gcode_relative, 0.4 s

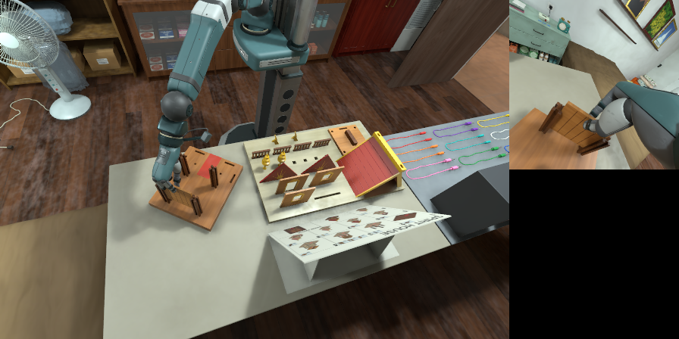R 532 620 971, -2 12 -99, 71 70 7, 0, tips 15 36 125, 16 53 126, 6 45 62. Base. Camera 463 990 1588, -25 -49 -84, -94 34 8

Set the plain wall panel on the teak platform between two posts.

G91 G1 X0.3 Y-0.1 Z-26.6 A0.0 B0.0 C0.0 S0.5
